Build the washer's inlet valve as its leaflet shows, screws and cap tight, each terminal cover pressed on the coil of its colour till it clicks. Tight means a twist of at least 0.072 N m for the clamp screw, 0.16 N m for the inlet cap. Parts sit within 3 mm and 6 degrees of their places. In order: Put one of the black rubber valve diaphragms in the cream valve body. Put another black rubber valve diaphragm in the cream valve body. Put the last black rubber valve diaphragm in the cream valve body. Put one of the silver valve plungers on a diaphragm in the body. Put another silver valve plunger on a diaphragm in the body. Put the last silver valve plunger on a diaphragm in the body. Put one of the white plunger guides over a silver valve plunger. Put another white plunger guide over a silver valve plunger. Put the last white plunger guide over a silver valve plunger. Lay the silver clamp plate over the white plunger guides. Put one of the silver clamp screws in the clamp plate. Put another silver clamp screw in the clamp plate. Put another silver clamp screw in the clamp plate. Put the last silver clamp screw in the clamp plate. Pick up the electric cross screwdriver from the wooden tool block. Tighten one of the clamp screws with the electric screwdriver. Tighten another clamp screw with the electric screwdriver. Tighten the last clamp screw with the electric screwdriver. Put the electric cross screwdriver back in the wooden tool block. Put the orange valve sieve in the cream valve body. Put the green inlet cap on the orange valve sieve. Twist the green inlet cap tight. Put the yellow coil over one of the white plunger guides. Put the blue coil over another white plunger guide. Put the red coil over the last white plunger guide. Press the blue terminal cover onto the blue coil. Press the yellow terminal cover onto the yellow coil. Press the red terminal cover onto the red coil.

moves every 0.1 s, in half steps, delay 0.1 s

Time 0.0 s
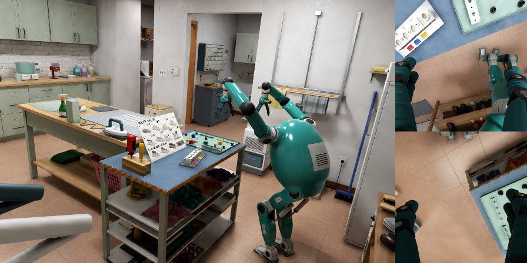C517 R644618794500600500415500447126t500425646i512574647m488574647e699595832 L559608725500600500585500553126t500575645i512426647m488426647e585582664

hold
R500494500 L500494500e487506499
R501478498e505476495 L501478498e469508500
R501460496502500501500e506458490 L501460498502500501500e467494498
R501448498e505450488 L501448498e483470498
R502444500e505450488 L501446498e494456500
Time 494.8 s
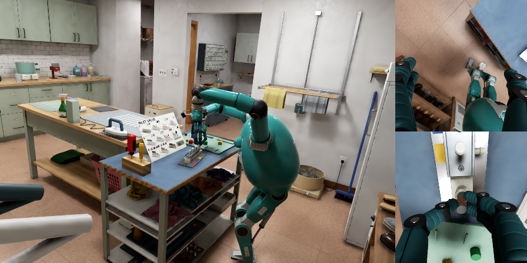C517 R517666726499600500407499537008t500487645i512512647m488513647e556610791 L506607585500600500482500598126t500575645i512426647m488426647e576561563

R495502491504498500500e488492486
R491502484509498499500
R492500486
R497500495503500501500
hold
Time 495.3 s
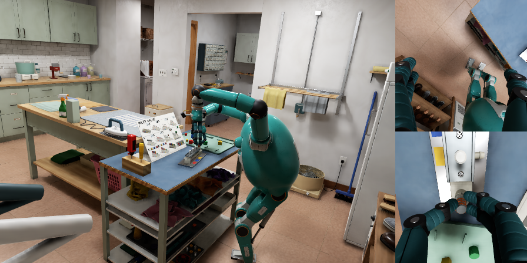C517 R516666723499600504407498536008t500487645i512512647m488513647e553609787 L506607585500600500482500598126t500575645i512426647m488426647e576561563

hold
hold
R498502501
R499504503
R499506503
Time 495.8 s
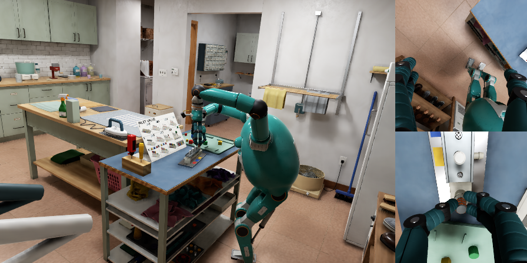C517 R516666724499600504407497536008t500487645i512512647m488513647e553609787 L506607585500600500482500598126t500575645i512426647m488426647e576561563

R501506502
R500508500
R500508500
R500510500
R502508499
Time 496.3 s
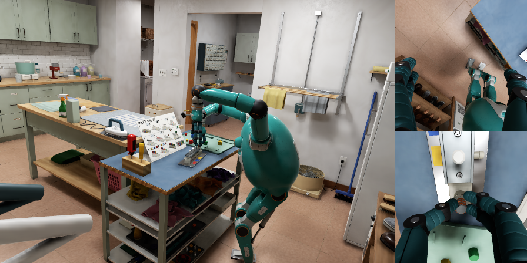C517 R516668724499600504407497536008t500487645i512512647m488513647e553610787 L506607585500600500482500598126t500575645i512426647m488426647e576561563

R502506499
R500502500
hold
hold
Rt500487500i500506500m500514500
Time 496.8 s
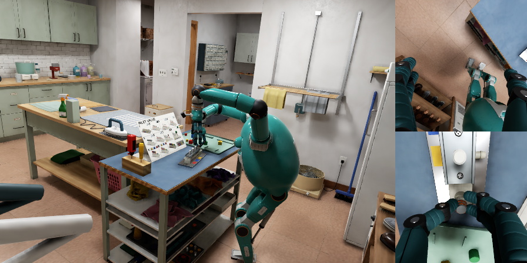C517 R516669724499600504407498536008t500487645i512512647m488513647e553610787 L506607585500600500482500598126t500575645i512426647m488426647e576561563

Rt500483499m500512499
Rt500483498m500511498
Rt500494500m500513499
Rt500503501m500507501
Rt500506502m500504501
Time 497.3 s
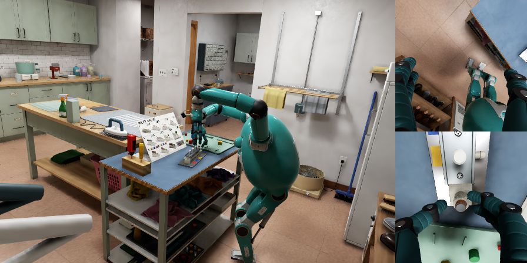C517 R516669724499600504407497536035t500471644i512518647m488528646e553610787 L506607585500600500482500598126t500575645i512426647m488426647e576561563

Rt500506501m500500501
Rm500499500
hold
hold
R501476502500498500500t500494500i500509500m500497500
R503454510500492500500t500486500i500517500m500505500
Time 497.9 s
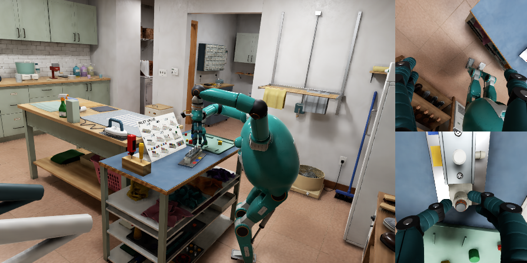C517 R516669724499600504407497536028t500478645i512518647m488530647e553610787 L506607585500600500482500598126t500575645i512426647m488426647e576561563

R511456542499476498500t500487500i500516500m500507500
R519472577499460498500t500491500
R527488602497446499500m500503500
R530496612497436499500
R530500616499430498500
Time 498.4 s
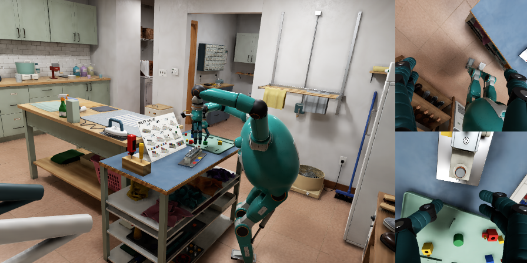C517 R519661738498600503400498509054t500464645i512535647m488535647e564606798 L506607585500600500482500598126t500575645i512426647m488426647e576561563

R530500616499426498500e600476549
R530500616498426497500
R528500613498430497500
R525502603499436498500
R524504593502446499500
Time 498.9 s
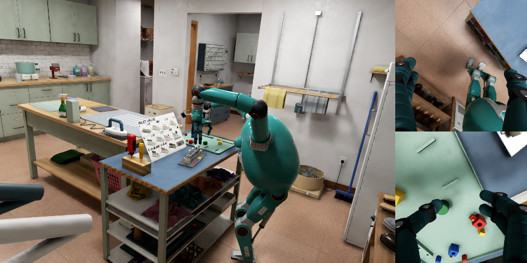C517 R527661769499600500416499446055t500463645i512535647m488535647e590601810 L506607585500600500482500598126t500575645i512426647m488426647e576561563

R519516572502456499500
R515530554500466500500
R509540532500476500500
R504538514502486499500
R499524503
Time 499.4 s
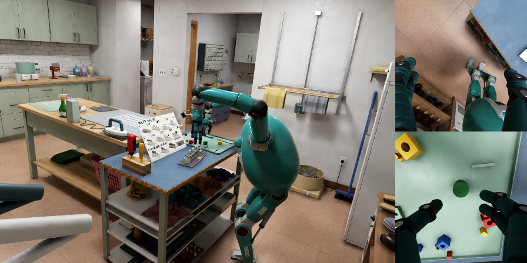C517 R532667787500600500441499419055t500463645i512535647m488535647e602599813 L506607585500600500482500598126t500575645i512426647m488426647e576561563

hold
hold
hold
R502520499
R502540499498500501500
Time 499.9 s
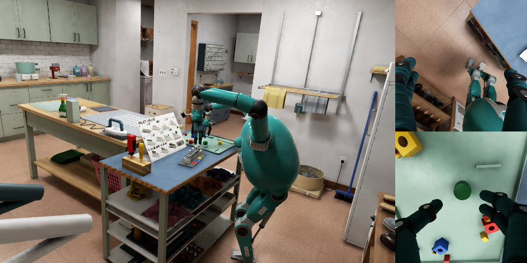C517 R531670788500600500443500418055t500463645i512535647m488535647e601600813 L506607585500600500482500598126t500575645i512426647m488426647e576561563

R502546499
R500542500
R500536500
R500528500
hold
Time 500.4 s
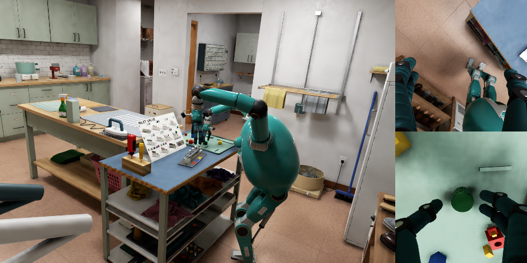C517 R532681787500600499443499418055t500463645i512535647m488535647e600603813 L506607585500600500482500598126t500575645i512426647m488426647e576561563

R500504500
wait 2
Rt500505500i500495500m500495500
hold
Rt500505500i500495500m500495500
Rt500505500i500494500m500495500
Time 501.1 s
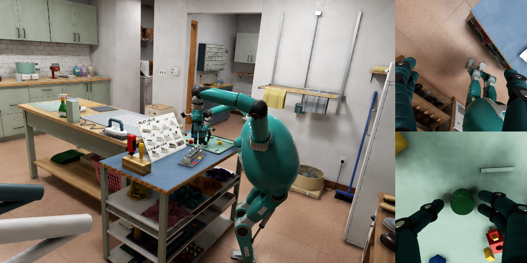C517 R532682787500600499443499418048t500466646i512532647m488532647e600604813 L506607585500600500482500598126t500575645i512426647m488426647e576561563

Rt500505500i500494500m500495500
Rt500505500i500494500m500495500
Rt500505500i500494500m500495500
Rt500505500i500494500m500495500
Rt500505500i500494500m500495500
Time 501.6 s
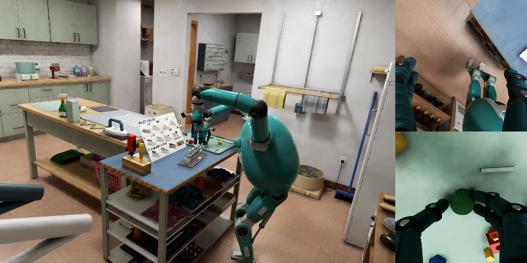C517 R532682787500600499443499418034t500474646i512524647m488525647e600604813 L506607585500600500482500598126t500575645i512426647m488426647e576561563

Rt500501500i500494500m500499500
Rt500505499i500496499m500496499
Rt500513495i500491496m500491497
Rt500519493i500487495m500486496
Rt500515494i500490496m500489496
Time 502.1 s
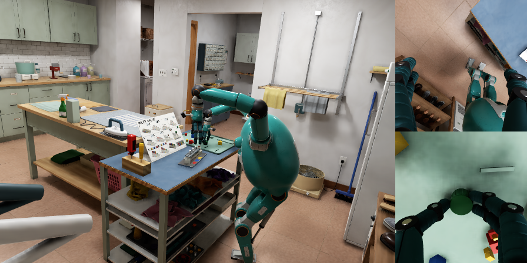C517 R532682787500600499443499418028t500476646i512520647m488523647e600604813 L506607585500600500482500598126t500575645i512426647m488426647e576561563

Ri500490497m500488496
Rt500514495
hold
hold
R499474498500492500500
